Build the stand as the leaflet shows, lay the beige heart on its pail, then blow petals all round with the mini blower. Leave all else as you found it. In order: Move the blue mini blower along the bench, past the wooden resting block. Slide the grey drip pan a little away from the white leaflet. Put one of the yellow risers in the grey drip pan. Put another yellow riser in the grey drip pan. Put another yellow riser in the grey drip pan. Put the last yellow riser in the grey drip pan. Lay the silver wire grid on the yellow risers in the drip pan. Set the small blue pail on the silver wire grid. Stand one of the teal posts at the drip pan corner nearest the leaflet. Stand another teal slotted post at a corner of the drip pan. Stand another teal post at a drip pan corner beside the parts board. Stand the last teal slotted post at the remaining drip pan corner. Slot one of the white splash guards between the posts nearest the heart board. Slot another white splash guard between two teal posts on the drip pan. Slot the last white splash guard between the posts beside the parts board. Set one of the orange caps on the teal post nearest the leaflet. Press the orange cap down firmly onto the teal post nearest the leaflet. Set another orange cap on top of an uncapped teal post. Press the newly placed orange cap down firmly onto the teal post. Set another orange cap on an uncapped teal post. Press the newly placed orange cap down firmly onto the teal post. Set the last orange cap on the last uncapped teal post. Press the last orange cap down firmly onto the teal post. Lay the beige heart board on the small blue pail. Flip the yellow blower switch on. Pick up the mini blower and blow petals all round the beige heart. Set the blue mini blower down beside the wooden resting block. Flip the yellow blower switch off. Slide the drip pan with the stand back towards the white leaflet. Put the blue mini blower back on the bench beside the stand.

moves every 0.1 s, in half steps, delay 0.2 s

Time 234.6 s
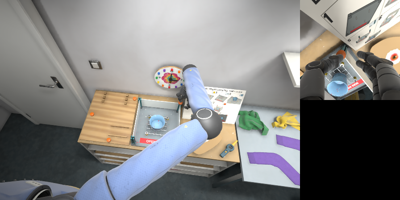C558 R562785418500600499569500427037t500469677i515529678m485529679e549656317

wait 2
R497500498
R497504498
R497510498
R499514497
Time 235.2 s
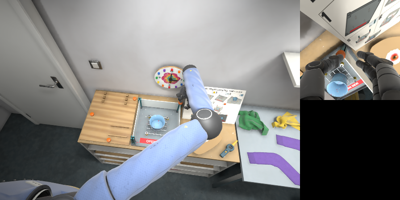C558 R562785418500600500569500427036t500470677i515529678m485529679e549656317

R501518496
R499518494
R500520493t500497502
R500522493t500496502
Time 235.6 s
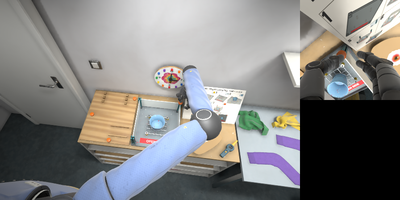C558 R562786418499600501569501427035t500472675i515529678m485529679e549657317

R500522493t500495502
Rt500494503
hold
Rt500493504
Rt500492504
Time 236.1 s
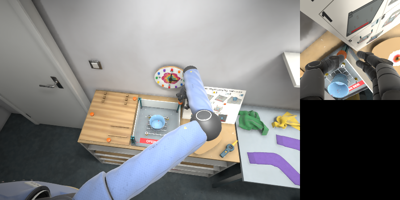C558 R562786419498600502569503427034t500473675i515529678m485529679e550657317

R497512491
R489496488t500492504
R462488478493498495500t500492503
R419490463495496497500
R385492452498494496500t500497500
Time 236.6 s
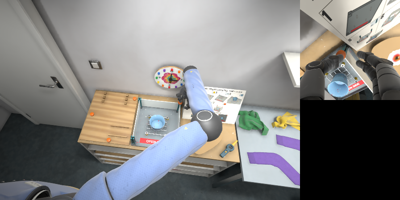C558 R561785418499600501568502427037t500469677i515529678m485529679e550657316

R374494447497492498500t500504498e509492484
R374496449496492499500t500506498
R373500451497494501500
R375502452497494501500
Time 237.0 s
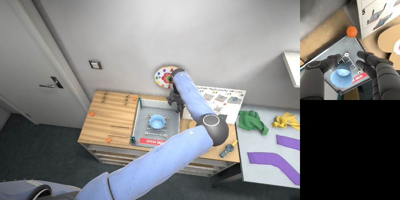C558 R540784409501600500572499430042t500465678i515529678m485529679e553654310

R378502452497494501500e495502511
R373502451499494502500e489500519
R373500451499494502500e486502524
R374498449497494501500e484506530
